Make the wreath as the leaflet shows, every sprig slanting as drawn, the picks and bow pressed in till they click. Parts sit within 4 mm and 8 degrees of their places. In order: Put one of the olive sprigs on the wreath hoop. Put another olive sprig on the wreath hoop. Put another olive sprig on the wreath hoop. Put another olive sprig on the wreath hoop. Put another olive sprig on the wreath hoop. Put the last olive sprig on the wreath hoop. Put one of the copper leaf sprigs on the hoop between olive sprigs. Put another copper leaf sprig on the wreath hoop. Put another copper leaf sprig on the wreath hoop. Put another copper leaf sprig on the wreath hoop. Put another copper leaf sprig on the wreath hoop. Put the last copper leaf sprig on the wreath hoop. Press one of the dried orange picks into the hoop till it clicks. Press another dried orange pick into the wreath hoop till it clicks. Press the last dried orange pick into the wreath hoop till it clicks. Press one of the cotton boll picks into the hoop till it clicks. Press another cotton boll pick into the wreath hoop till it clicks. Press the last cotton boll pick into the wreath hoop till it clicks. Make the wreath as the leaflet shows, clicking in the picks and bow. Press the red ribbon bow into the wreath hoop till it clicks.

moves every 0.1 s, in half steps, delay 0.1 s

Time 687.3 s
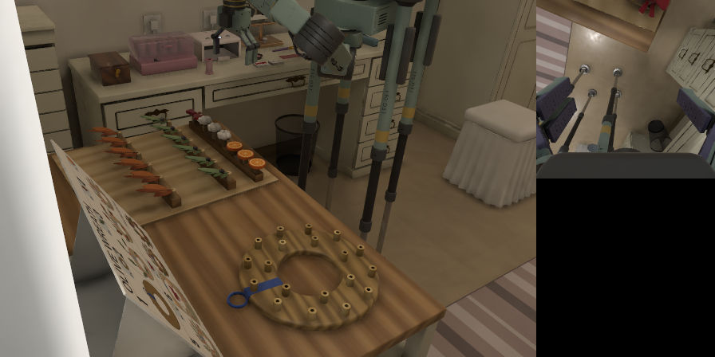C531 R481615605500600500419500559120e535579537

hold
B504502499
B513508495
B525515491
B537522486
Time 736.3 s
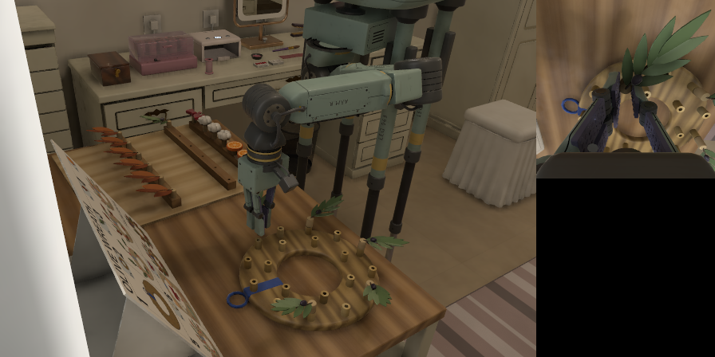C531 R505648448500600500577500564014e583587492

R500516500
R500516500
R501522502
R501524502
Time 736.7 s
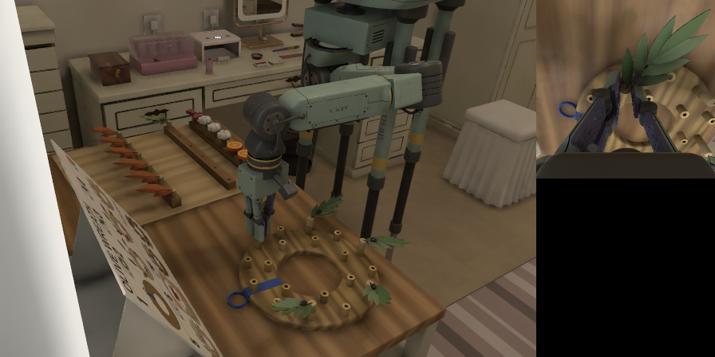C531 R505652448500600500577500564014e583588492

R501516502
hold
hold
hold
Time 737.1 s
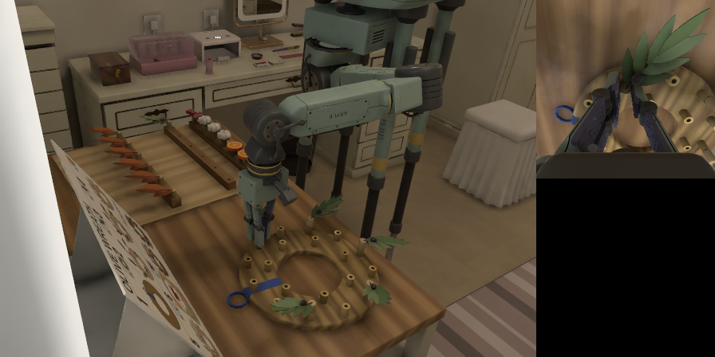C531 R505654448500600500577500564014e584589492

R499502503502500499510
R499502503502500499503
R501492502
R502470499
R499440498
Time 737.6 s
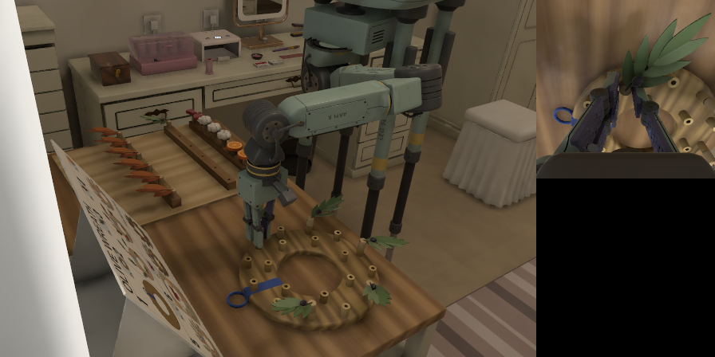C531 R505653448500600500577500564017e583588492

R499408498
R489406520500510500500e494468511
R473438554500528500500e497504497
R455474585500554500500e495522489
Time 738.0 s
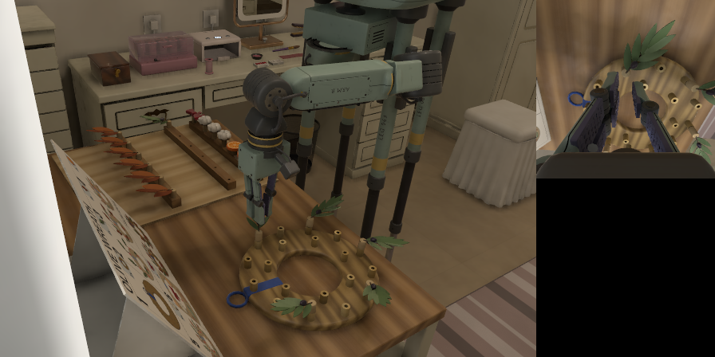C531 R503636451500600500580500560017e582583494

R445492603500582500500e488520486
R442498612502600499500e479514485
R439500616502606499500e468516481
R438502614502606499500e458504482
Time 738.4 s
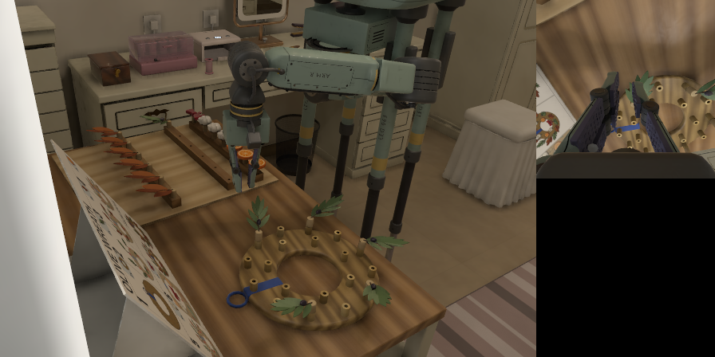C531 R492634472500600500600500505017e579586491

R440502613502606499500e449502482
R442502612502602499500
R440502613502604499500
R440500611502604499500
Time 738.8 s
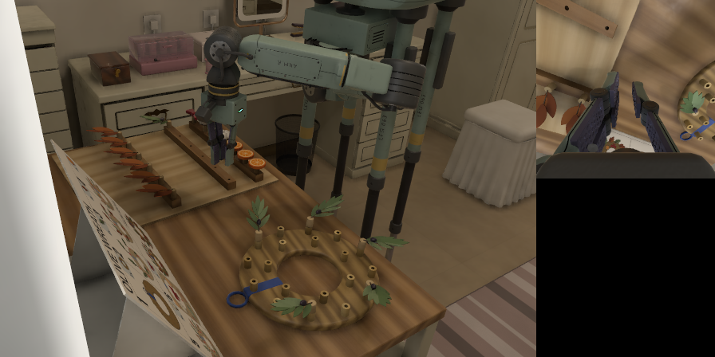C531 R480634496500600500575499434017e566587486

R440500613503604501500
R442500612503602501500
R440502613500604500500
R440502611500604500500
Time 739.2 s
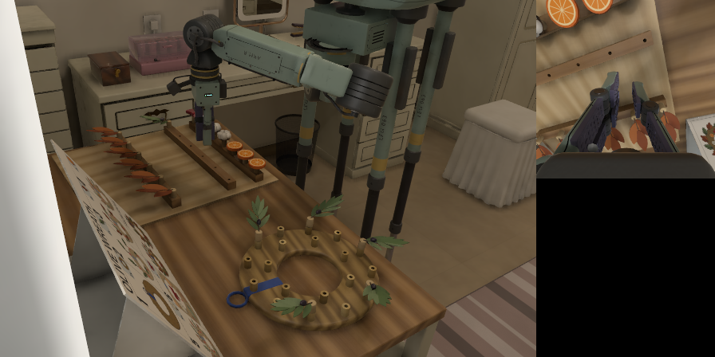C531 R467634520500600500509500400017e545590484

R442500612503604501500
R442500612503604501500e383506520
R441500610502604499500
R441500610500602500500
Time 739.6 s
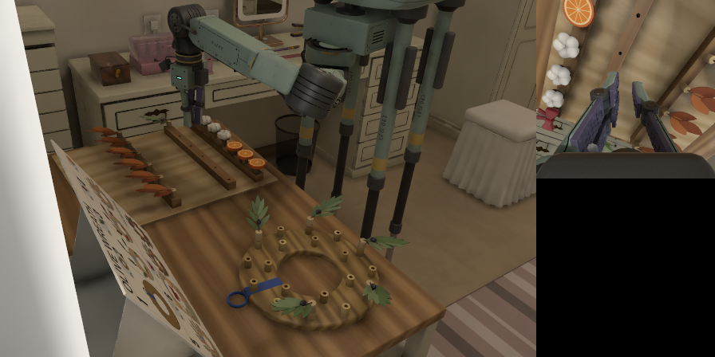C531 R455634543500600499438500422017e519591488

R440500613503604501500e387492552
R441504610503602501500e398484561
R441508610501604502500
R450520594501592502500
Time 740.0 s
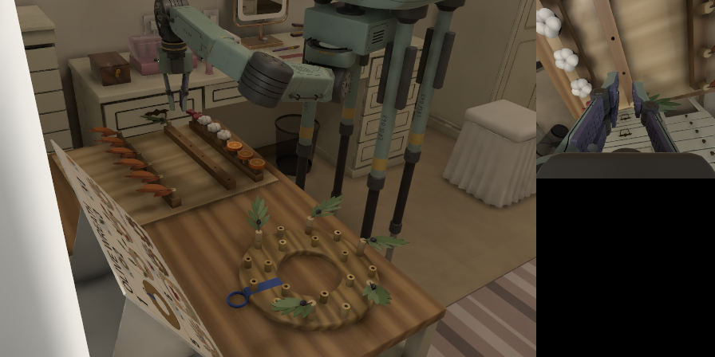C531 R443634567501600500401501486017e496590500

R463534567501576502500
R479534534501548502500
R493520514501522502500
hold
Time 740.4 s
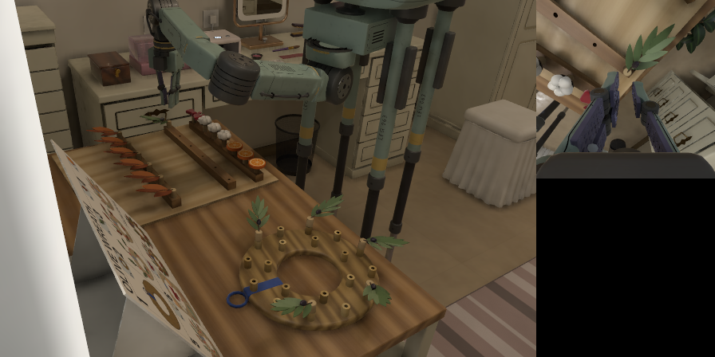C531 R436640580500600499406500533017e486595507

hold
R499500498
hold
R500506500500500500507
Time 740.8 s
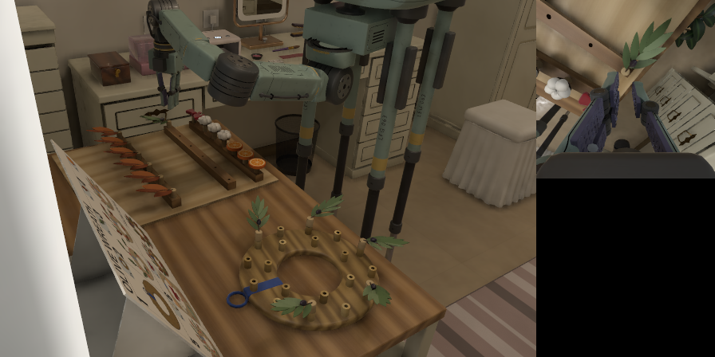C531 R436640580500600500406500534017e486595506

R500534500
R502562499
R502566499
R500550500
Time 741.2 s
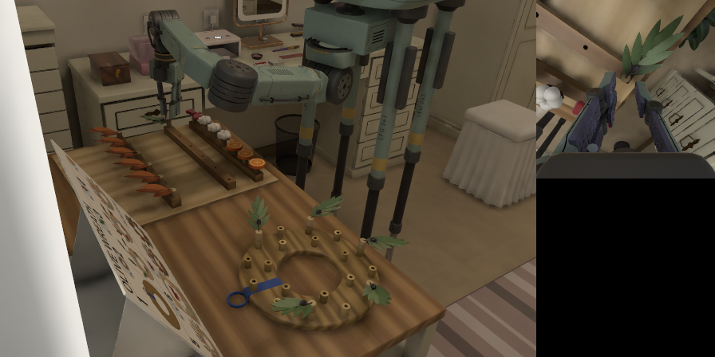C531 R436650580500600500406500534024e486600505

R500532500
R500518500
R499510498
hold
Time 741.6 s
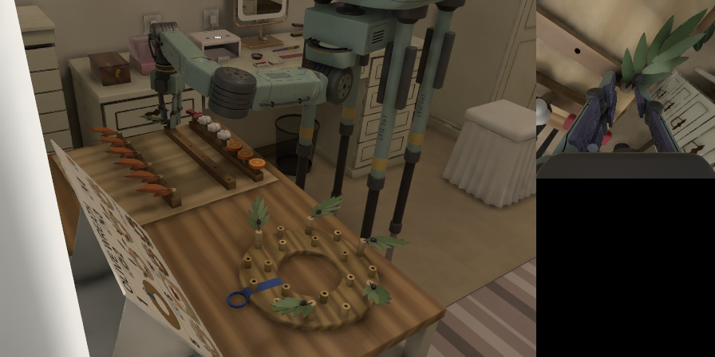C531 R436655580500600500406500534024e486602505

R500500500
hold
R500498500500500500476
R500500500
R500500500
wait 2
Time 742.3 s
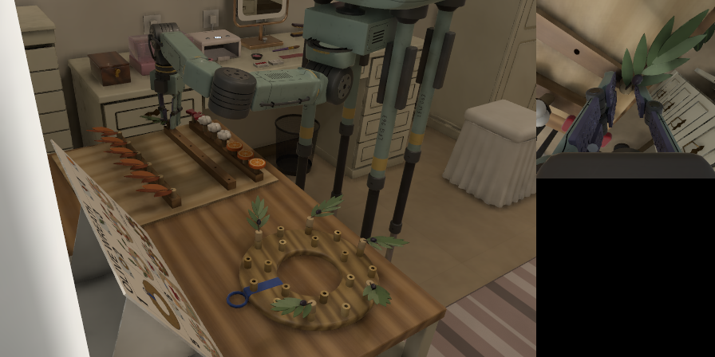C531 R436655580500600500406500534023e486602505

hold
hold
hold
R500496500
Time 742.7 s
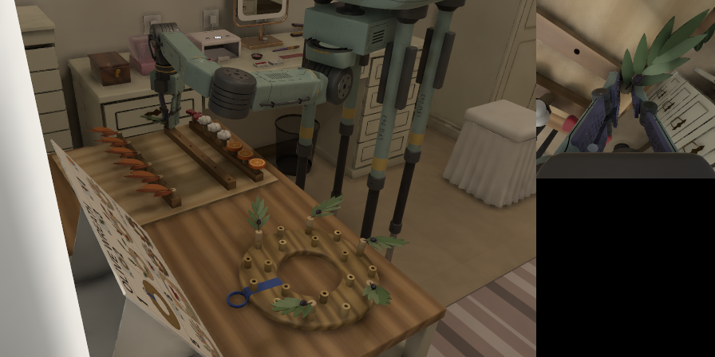C531 R436655580500600500406500534014e486602505

R500478500
R500456500
R500432500
R503416497500496500500
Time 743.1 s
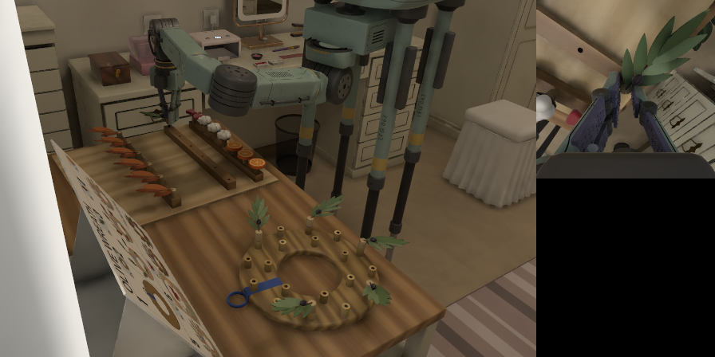C531 R436649580500600500406500534014e487598505

R512420476500482500500
R522432448500462500500
R533460417501434497500
R542480401501410497500
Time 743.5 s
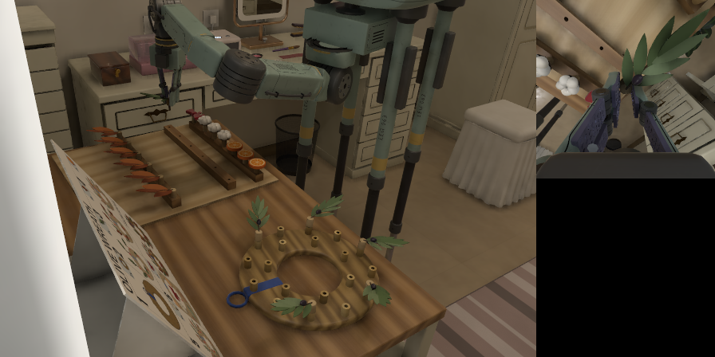C531 R441633569499600500400499506014e496590500

R545494393500402500500
R546498390500400500500
R547500392499400498500
R546500390499398498500e606486470
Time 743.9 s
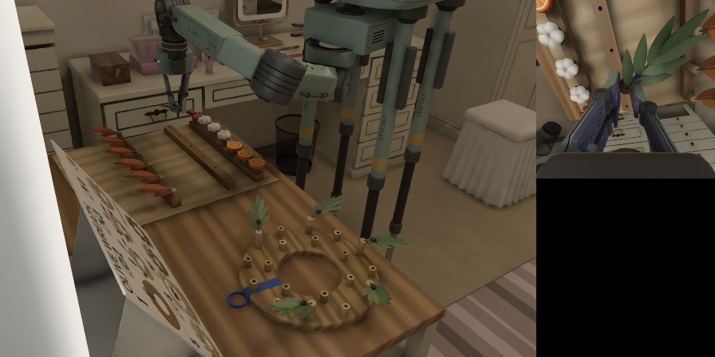C531 R449632549499600501416500445014e519586489

R544500391499400498500
R546500390500400500500
R546500390498400501500
R547500392497400499500
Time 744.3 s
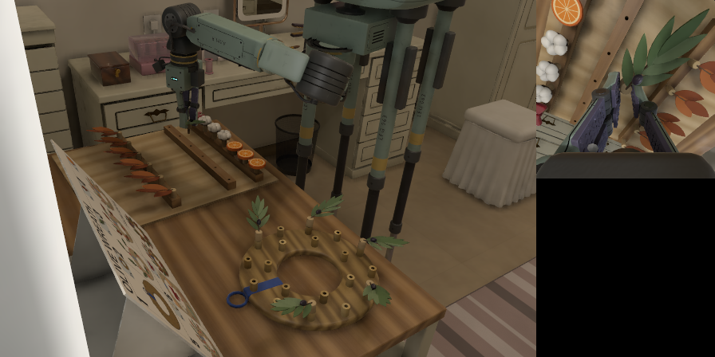C531 R459632526499600501476501403014e542583486

R545500393499400498500
R546500390500400500500e575502504
R546500390500400500500e565518500
R546502390500400500500e556508505
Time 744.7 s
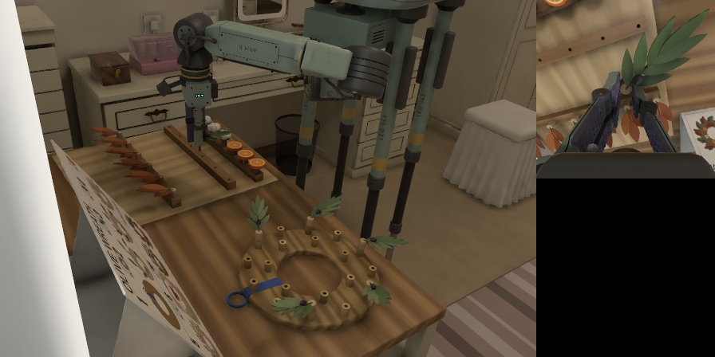C531 R468632503500600501547501412014e558583487

R546500390497398499500e551488514
R546498390497398499500
R545498393497400499500e533500508
R546500390498400501500e526516500
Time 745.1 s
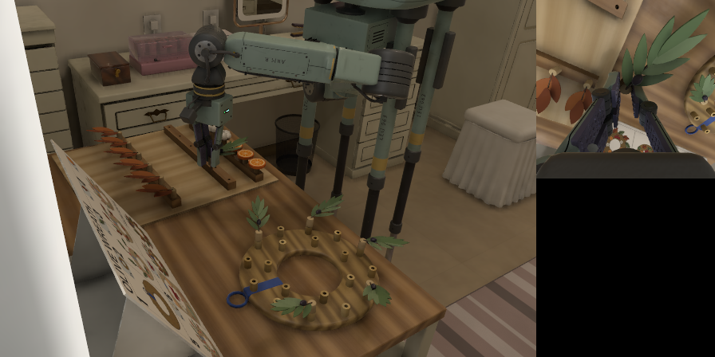C531 R478632479500600501595500468014e568582489

R546502390500400500500e520508502
R546500390500398500500e511494506
R544500391497400499500e502488506
R544500391497400499500e494490502
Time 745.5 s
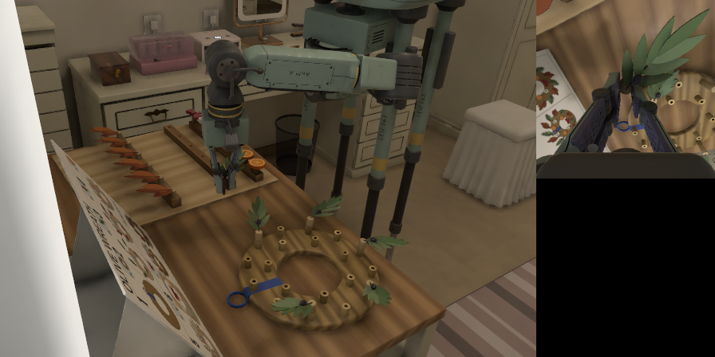C531 R488632456500600501592500540014e571582490

R546500390497398499500e487494499
R545500393497400499500
R544506391497400499500
R542516396497402499500
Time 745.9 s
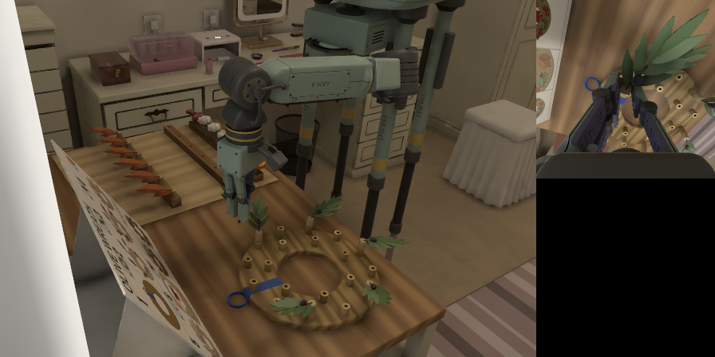C531 R498632433500600501540499592014e566582489

R529532423498418501500
R517540452498438501500
R505530481497468499500
hold
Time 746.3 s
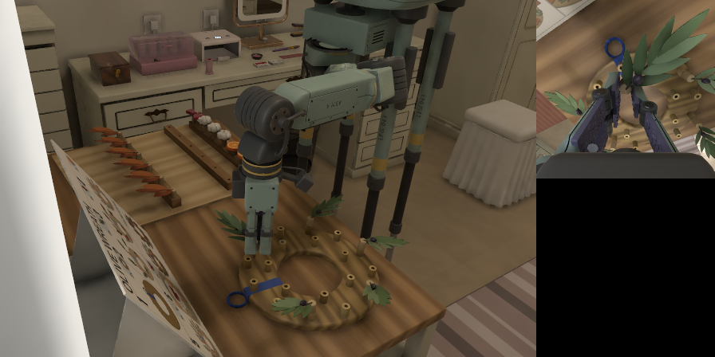C531 R504639418500600501486499599014e563586486

R498500501
R500498500500500500500
R498504501
R496522502
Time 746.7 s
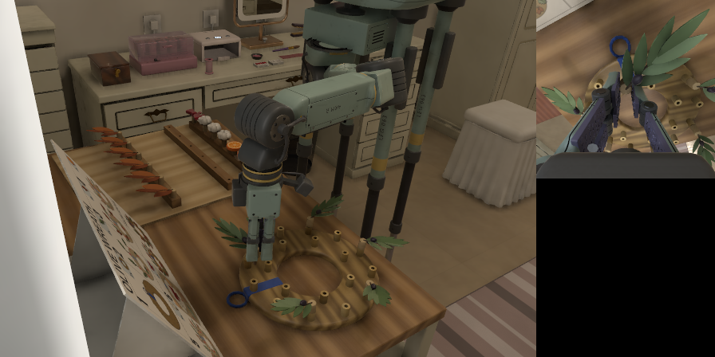C531 R504639418500600500485500599014e563586486

R496542500
R499544498
R500536500
R500522500
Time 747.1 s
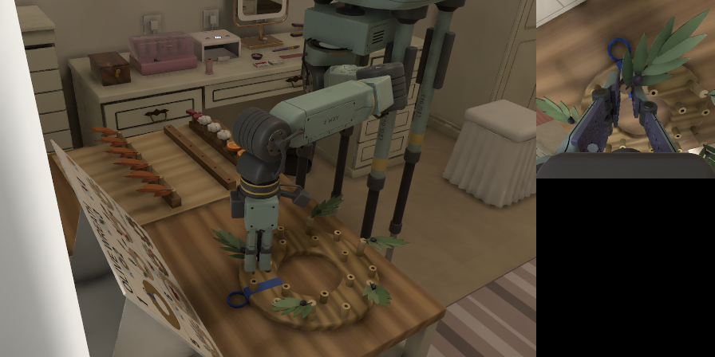C531 R503647418500600500485500599014e563589485

R500516500
R500516500
R500518500
R500526500
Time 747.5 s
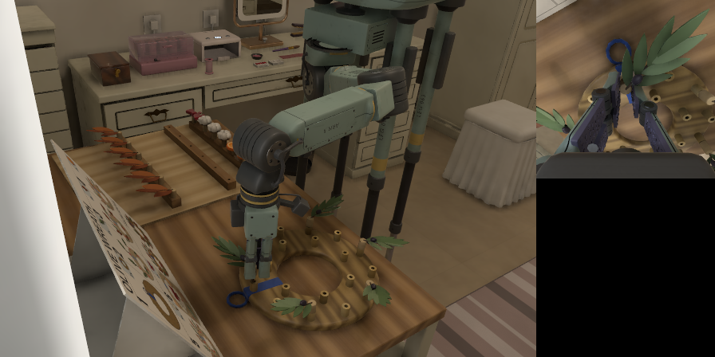C531 R503650418500600500485500599014e564590485

R501536502
R501534502
hold
hold
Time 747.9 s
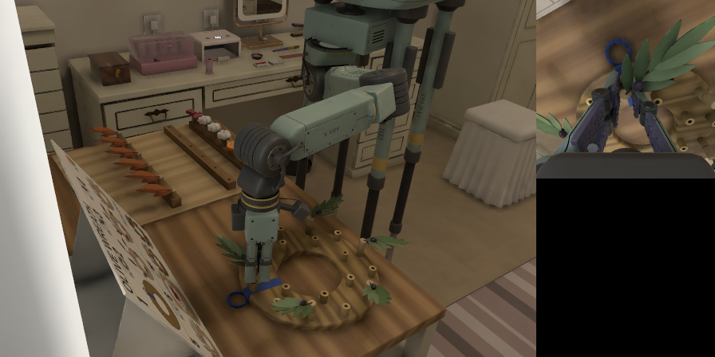C531 R503652418500600499485501599013e565591485

hold
R498498501
R498478501
R498450501
R500438500
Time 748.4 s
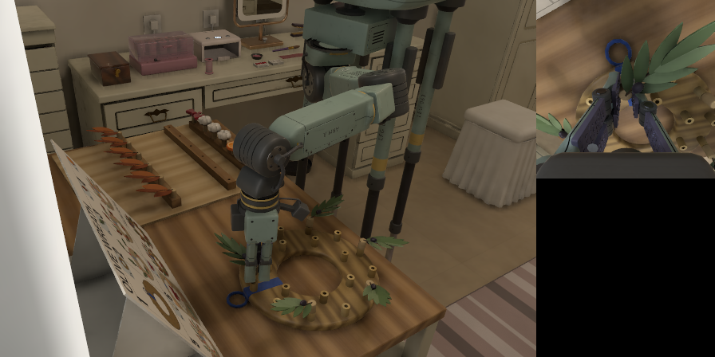C531 R503650418500600500485500599013e564589485

R500456500
hold
hold
hold
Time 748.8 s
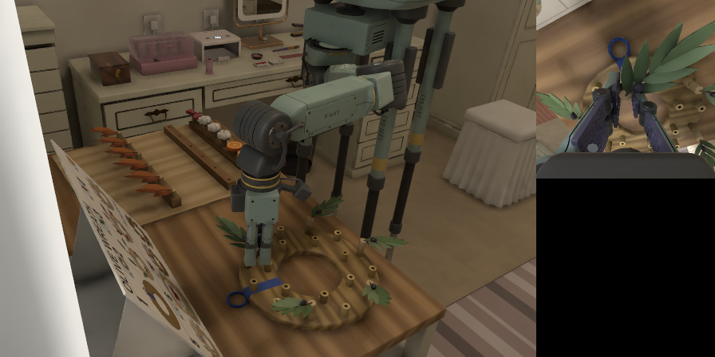C531 R503642418500600500485500599013e563587486

hold
R502522499500502500500
R502542499
R502546499500502500500
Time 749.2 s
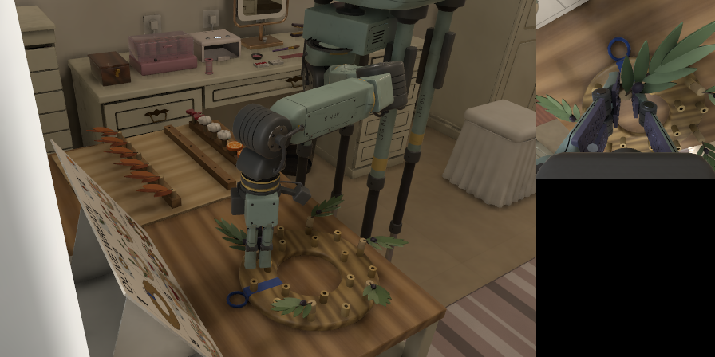C531 R503646418500600500486500599013e563588486

R500534500
R502522499
R502516499
R500514500
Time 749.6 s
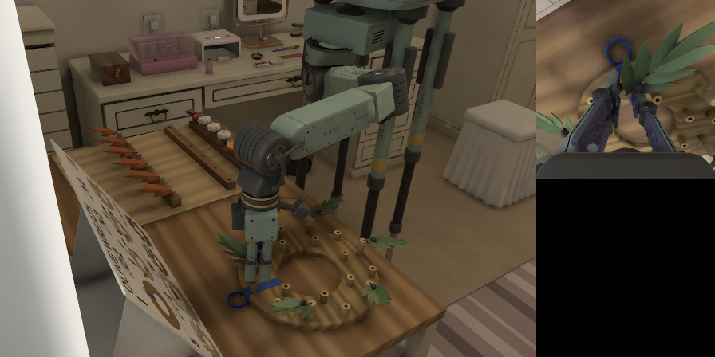C531 R504652418500600500486500599013e564591485

R498512501
R498508501
hold
hold
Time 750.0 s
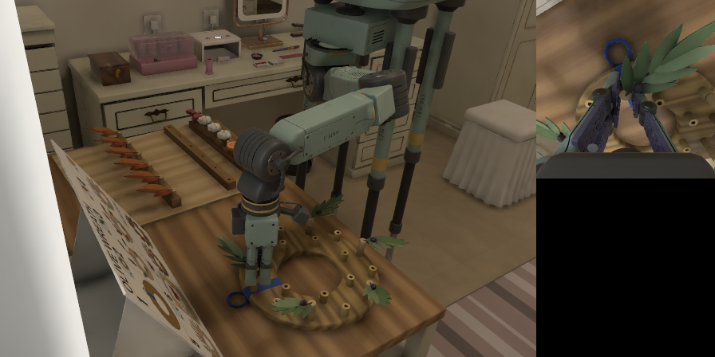C531 R504654418500600500486500599013e564591485

R498504501
R498506501
hold
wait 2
R498500501501500502510
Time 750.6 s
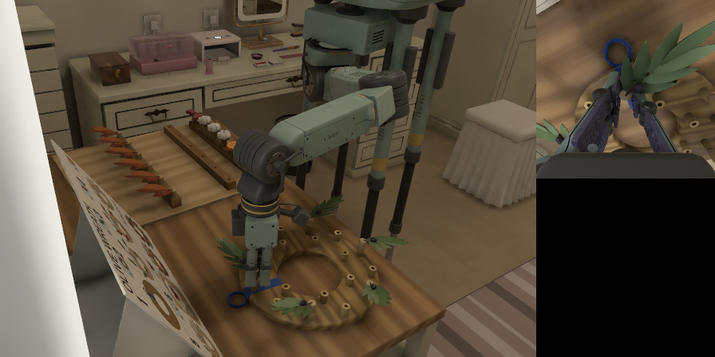C531 R504654418501600500486500599013e565592485

R498500501501500502504
R502498499
R502492499
R502488499
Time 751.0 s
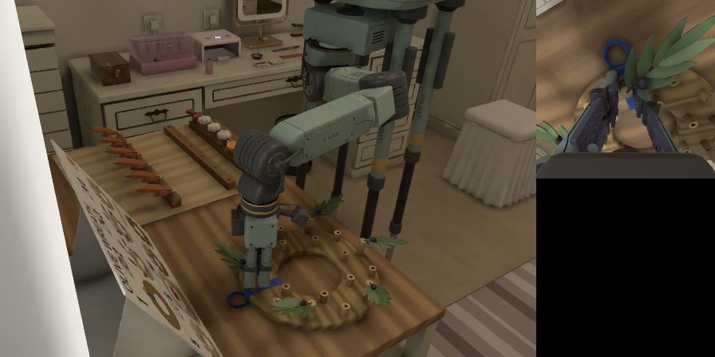C531 R503654418500600500486500599017e565592485

R502486499500498500500
R502490499
hold
hold
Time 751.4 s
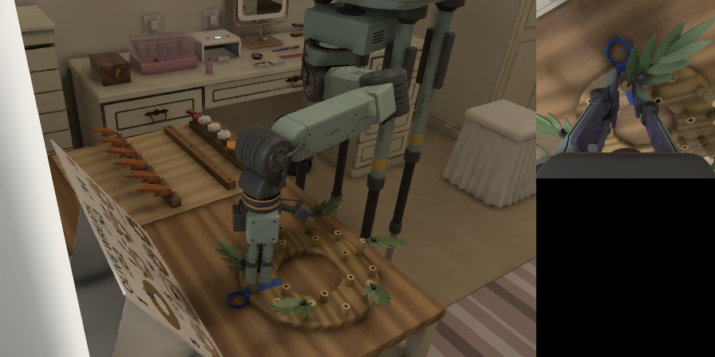C531 R504652418500600500485500599017e565591485

hold
hold
R500504500
R500510500
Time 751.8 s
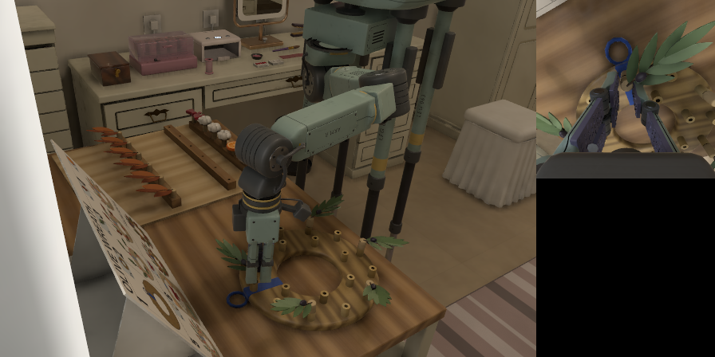C531 R504652418500600500485500599017e565591485

hold
hold
hold
R500500500500500500483
hold
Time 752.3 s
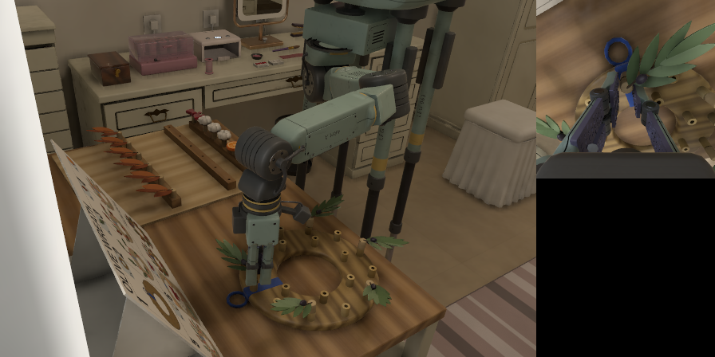C531 R504653418500600500485500599017e565591485

hold
hold
hold
hold
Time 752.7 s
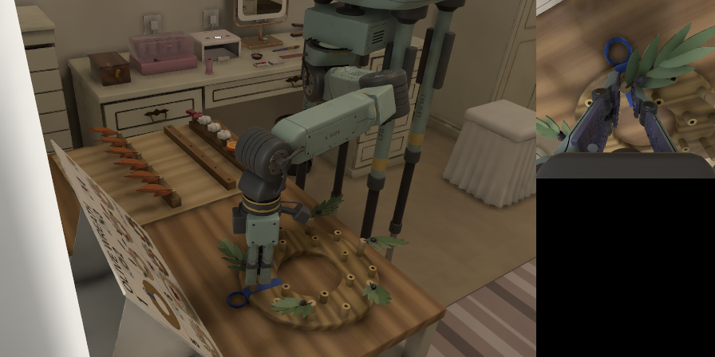C531 R504653418500600500485500599014e565591485

hold
R500504500
R499508503
hold
hold
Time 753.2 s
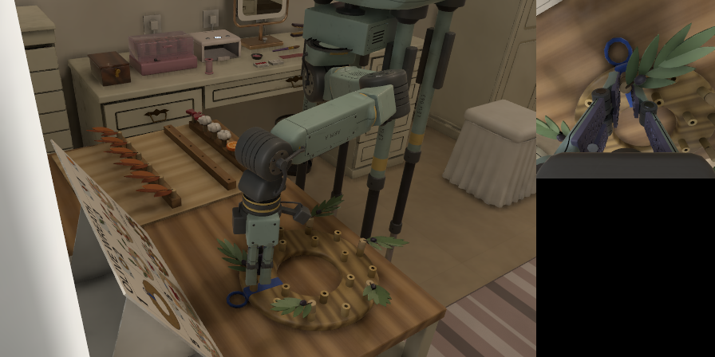C531 R504654418499600500485500599014e565591485

hold
R500506500500500500510
R500506500500500500503
R498494501
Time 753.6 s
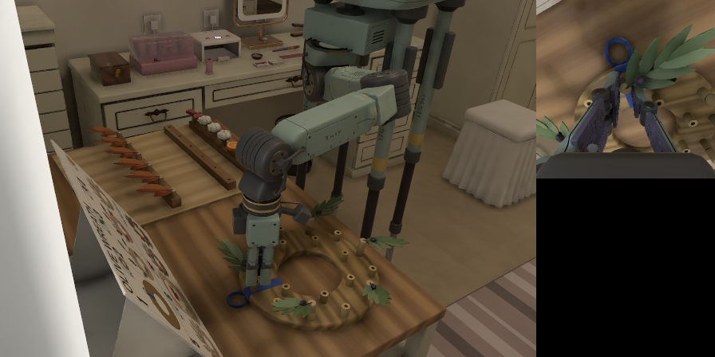C531 R504654418499600500485500599017e565592485

R498470501
R500438500
R502408499
R495410509500510500500
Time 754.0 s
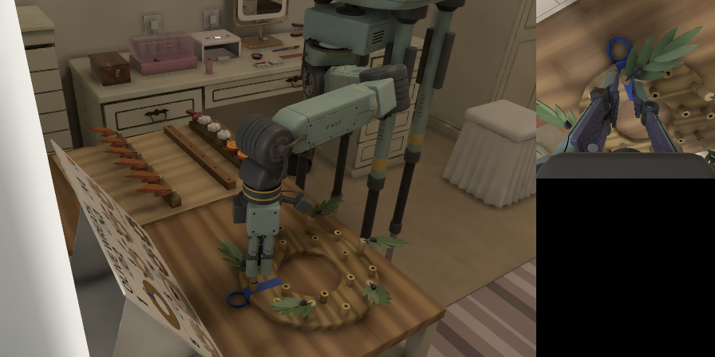C531 R504642418499600500485500599017e564586486

R485442521499528498500
R475474534501554497500
R470490543502580499500
R468496548502596499500
